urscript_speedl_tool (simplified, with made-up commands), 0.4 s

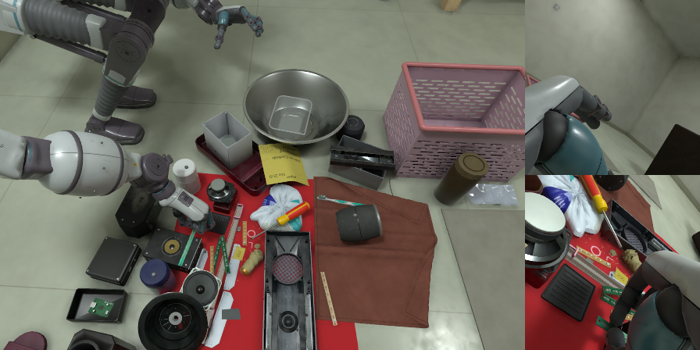R -206 940 455, -7 98 -20, 94 0 -33, 0, tips 24 45 134, 27 71 136, 9 55 81. L -85 643 1014, 7 16 -98, -92 40 0, 119, tips 21 13 152, 30 -130 154, 6 -130 154. Camera 992, 0 82 57, 100 0 0

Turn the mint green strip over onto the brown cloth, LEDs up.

right: speedl(in_tool([0.001, 0.000, 0.003, 0.00, 0.00, 0.00]), a=5)
right: rq_move(255)
right: set_thumb([0.000, 0.000, 0.000])
right: set_index([0.000, 0.000, 0.000])
right: set_middle([0.000, 0.000, 0.000])
left: speedl(in_tool([0.000, 0.000, 0.000, 0.00, 0.00, 0.00]), a=5)
left: rq_move(0)
left: set_thumb([0.000, 0.000, 0.000])
left: set_index([0.000, 0.000, 0.000])
left: set_middle([0.000, 0.000, 0.000])
